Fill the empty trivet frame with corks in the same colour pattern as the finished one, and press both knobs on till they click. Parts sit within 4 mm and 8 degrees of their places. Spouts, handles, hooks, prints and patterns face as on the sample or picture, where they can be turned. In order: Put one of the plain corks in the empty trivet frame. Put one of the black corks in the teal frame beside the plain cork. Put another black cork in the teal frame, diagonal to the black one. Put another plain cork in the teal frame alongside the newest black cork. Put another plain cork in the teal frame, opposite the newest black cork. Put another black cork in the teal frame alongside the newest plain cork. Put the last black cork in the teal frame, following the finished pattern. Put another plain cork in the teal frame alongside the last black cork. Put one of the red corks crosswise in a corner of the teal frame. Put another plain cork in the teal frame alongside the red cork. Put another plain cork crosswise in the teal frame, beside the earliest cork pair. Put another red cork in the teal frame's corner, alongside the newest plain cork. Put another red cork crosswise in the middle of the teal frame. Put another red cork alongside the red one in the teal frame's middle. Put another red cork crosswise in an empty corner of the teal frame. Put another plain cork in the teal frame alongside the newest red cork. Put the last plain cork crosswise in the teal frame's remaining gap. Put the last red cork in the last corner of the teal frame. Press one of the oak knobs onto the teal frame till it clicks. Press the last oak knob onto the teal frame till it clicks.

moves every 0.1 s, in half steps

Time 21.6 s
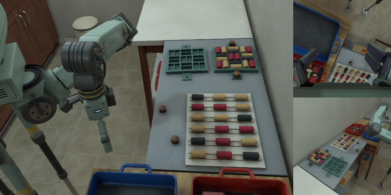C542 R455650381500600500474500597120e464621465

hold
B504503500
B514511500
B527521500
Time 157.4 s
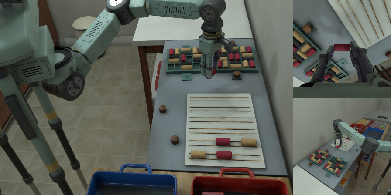C542 R541678480501600500433501426045e461627517

R466500606500460500500
R466500606501460502500
R466500606501460502500
R468500603500460500500
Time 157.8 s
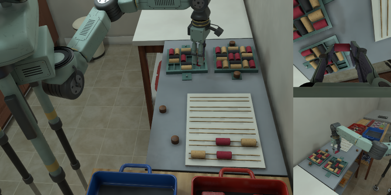C542 R534678503500600500458500409045e448626525

R466502606500460500500
R469504599500462500500
R473514587500466500500
R477524569502470499500
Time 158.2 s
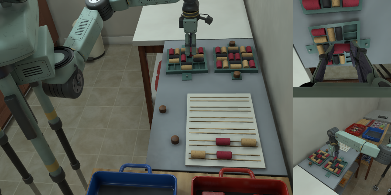C542 R528680522501600500483500401045e438627530

R485530542502480501500
R494528516501488502500
R501520504500494500500
R500510500
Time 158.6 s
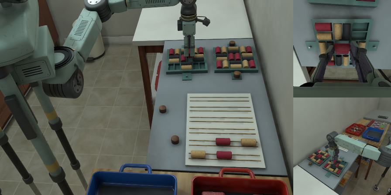C542 R526685526500600500492500400045e436629531

R500504500
hold
hold
hold
R500508500
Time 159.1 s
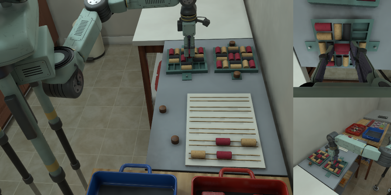C542 R526685526500600500492500400045e436629531

R498516499
R498522499
R500520500
R502516499
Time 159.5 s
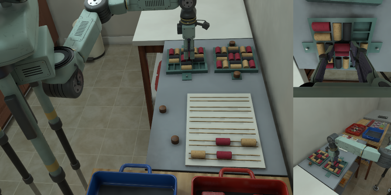C542 R526689526500600500492500400045e436631532

R500512500500500500510
R500508500500500500507
hold
hold
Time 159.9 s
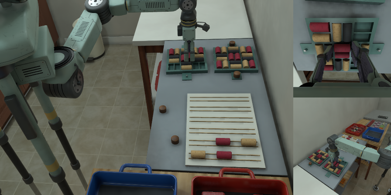C542 R526691526500600500492500400052e436632532

R500496500
R500486500
R500476500500500500477
R500480500
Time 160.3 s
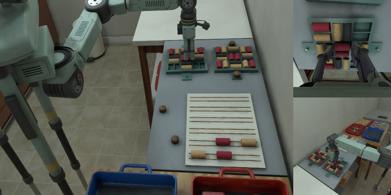C542 R526688526500600500492500400049e436631532

R500490500
R499500498502500499500
R499504498504500499500
R500506500
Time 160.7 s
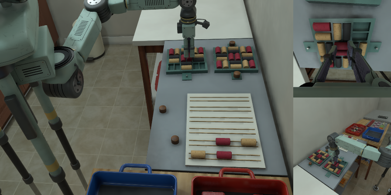C542 R526687526501600501492501400029e436630532

R500508500
R500514500
R500520500
R500524500
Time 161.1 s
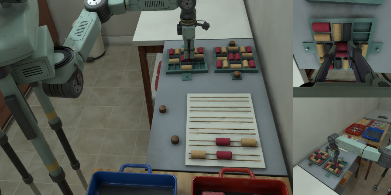C542 R526689526501600502492502400029e436631532

R500526500501500502500
hold
hold
R500498500500504500500
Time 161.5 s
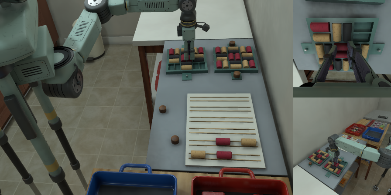C542 R526691526501600502492502400029e436631532

R501478496500508500525
R503458476500516500500
R504450451500526500500
R509466418500534500500
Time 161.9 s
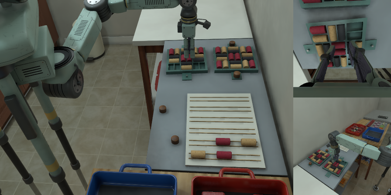C542 R527685522501600502483502401039e437628531

R512484399501538502500
R515494387501542502500
R514500390500540500500
R513500388498540501500
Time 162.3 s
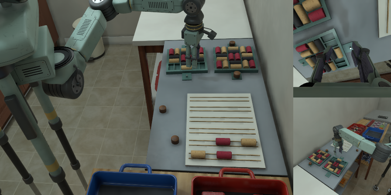C542 R529682501501600502456502410054e444626527

R512500386498540501500
R513500388498540501500
R512502386500542500500
R514502390500540500500
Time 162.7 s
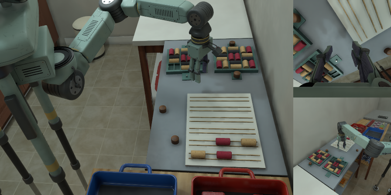C542 R532682477501600501432502427054e455626521

R515500387498540501500
R515500387498540501500
R513500388498540501500
R512500390500540500500
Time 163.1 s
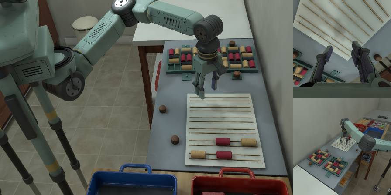C542 R535682451501600501412501453054e468627511

R513500388500540500500
R514500390498540501500
R513502388498540501500
R513502388500540500500
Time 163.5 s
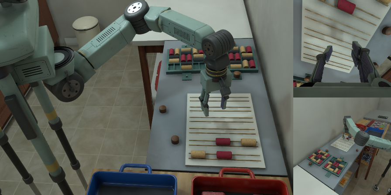C542 R538682430500600501403500477054e481628497

R513502388500540500500
R512504405500534500500
R509510424498528499500
R505516455498518499500
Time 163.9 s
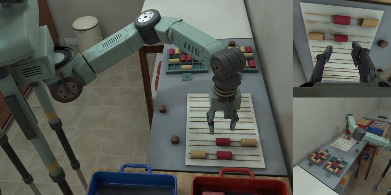C542 R540683407500600501400500506054e490630481

R503520476499512498500
R502516493
R500508500500502500500
hold
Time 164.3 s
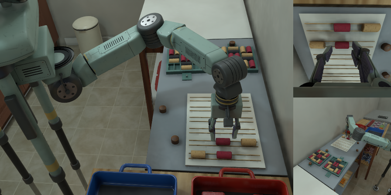C542 R541686404501600501401500512054e491632479

hold
R500500500
hold
R500502500
R500508500
R501516502
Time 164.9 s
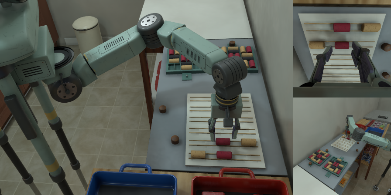C542 R541687404500600501401500512054e491632479

R502520501
R502520501
R500516500
R501510502
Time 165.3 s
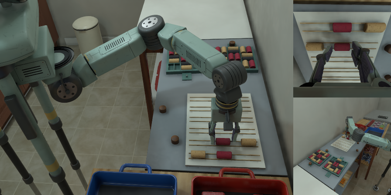C542 R541691404500600501401500512054e491634479

hold
R500502500
R500502500500500500487
hold
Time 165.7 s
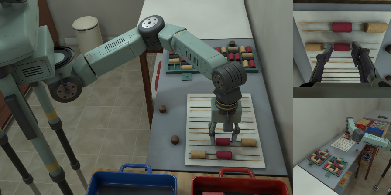C542 R541691404500600501401500512054e492635479

hold
hold
hold
hold
R500498500500500500495
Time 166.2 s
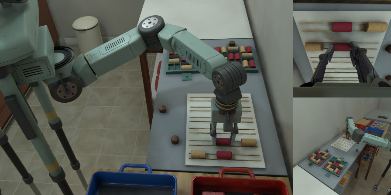C542 R541691404500600501401500512045e492635479

R500484500500496500500
R499468502500492500500
R494450514500484500500
R489442532500474500500
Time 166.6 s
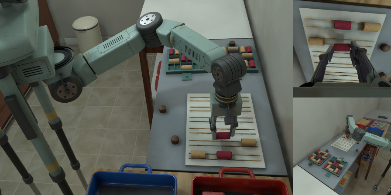C542 R540684406500600501400500503045e490631480

R479450564500466500500
R472470589500462500500
R468486603498460501500
R464496606499458502500
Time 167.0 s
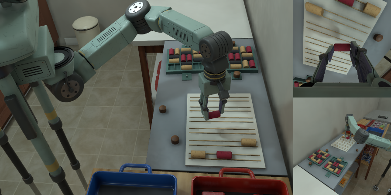C542 R534678425501600500403501475045e481626494

R466500604501460502500
R466502604501460502500
R466500604501460502500
R466500604501460502500
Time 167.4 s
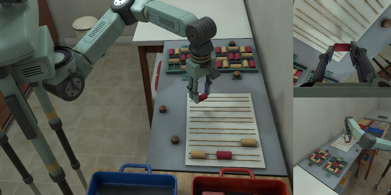C542 R527678447501600500414500448045e467624511

R466500606501460502500
R466500606500460500500
R468500603502460499500
R466500604502460501500
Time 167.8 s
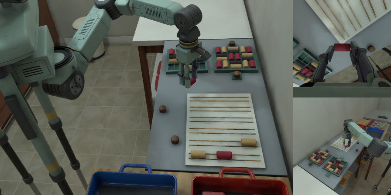C542 R520678469501600500433501425045e450623523

R466500604501460502500
R466500606500460500500
R466500606500460500500e425508528
R467500601501460502500
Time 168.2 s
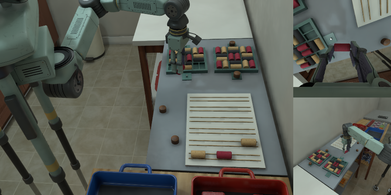C542 R513678491501600500458500409045e433624530

R466502604501460502500
R468506603502460499500
R471516588502466499500
R479524564500472500500
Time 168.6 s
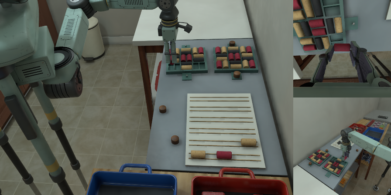C542 R506680511501600500484500401045e420625533

R488528537500480500500
R494526516500488500500
R499520504
R502510499500498500500
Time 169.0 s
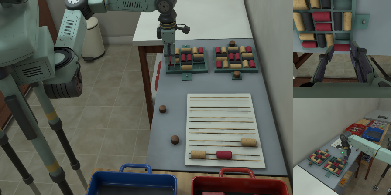C542 R505685514501600500491500400045e417627534

hold
hold
hold
R498508499
R498518499
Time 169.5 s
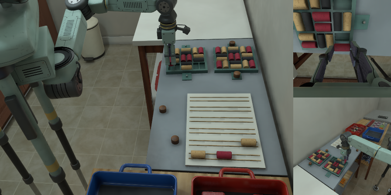C542 R505686514501600500492500400045e417628535

R498522499
R498520501500498500500
R500516500
R500512500500500500510
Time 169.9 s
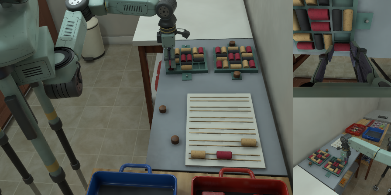C542 R505690514500600500493500400045e417629535

R500508500500500500507
hold
hold
R500496500
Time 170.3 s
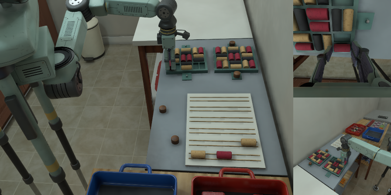C542 R505691514500600500493500400052e417630535

R500486500
R502476499500500500477
R502480499
R499490498
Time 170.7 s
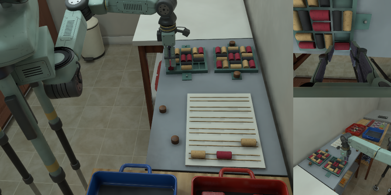C542 R505687514501600500493500400042e417628535

R500500500504500501500
R500504500
R499506498
R500508500502500499500
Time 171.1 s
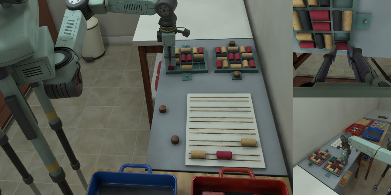C542 R505688514500600502493502400029e417628535

R500514500
R500518500
R500524500
R500526500
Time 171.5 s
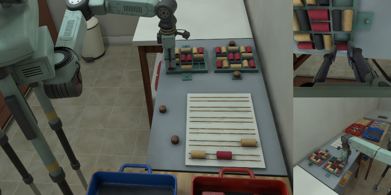C542 R505690514501600503493503400029e417628535

hold
hold
R500498500498504501500
R501478496498510501525
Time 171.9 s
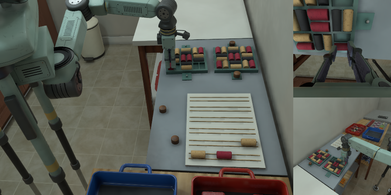C542 R505690514501600502492502400029e417629535

R512458478500518500500
R523450451502526499500
R536466425501534502500
R546486407501538502500
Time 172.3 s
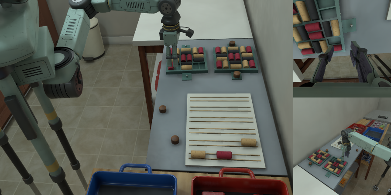C542 R509682504501600502474502404051e424625533

R552496399500540500500
R551500397500540500500
R551500396498540501500
R551502397498540501500
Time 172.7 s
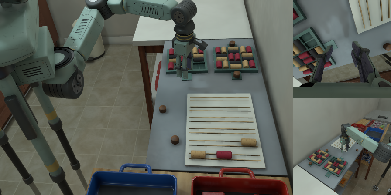C542 R520682483501600502447502415054e442625527

R551500397498540499500
R551500396499540498500
R551500396500540500500
R551500397500540500500
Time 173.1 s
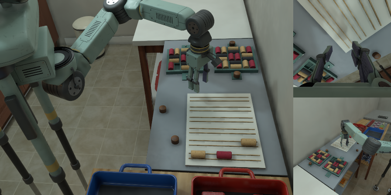C542 R531682461501600502424501435054e461626517

R550500400498540499500
R551500397498542499500
R549502398500540500500
R551500396500540500500
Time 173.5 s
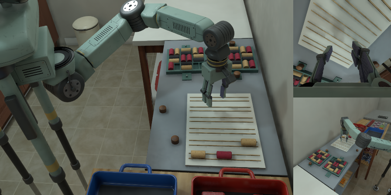C542 R542682439500600501409501460054e477629502

R553500395499540498500
R551500397499540498500
R551502397499540498500
R550502402500538500500
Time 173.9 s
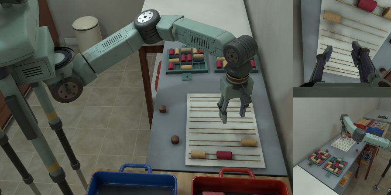C542 R552682417500600501401500488054e490631481

R545504412499536498500
R536510429499528498500
R523516456499520498500
R513518480499512498500
